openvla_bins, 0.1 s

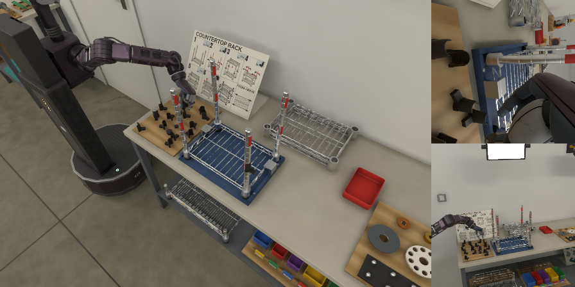R -132 -163 1215, -24 93 29, 93 31 -21, 13, tips 12 21 105, 13 57 106, 6 36 62, -8 34 55, -18 33 50. Base. Camera 934, -6 -64 -76

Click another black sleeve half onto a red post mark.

134 134 134 119 130 128 43 128 128 128 128 128 128 128 128 128 128 128 128 128 128 128 128 128 128
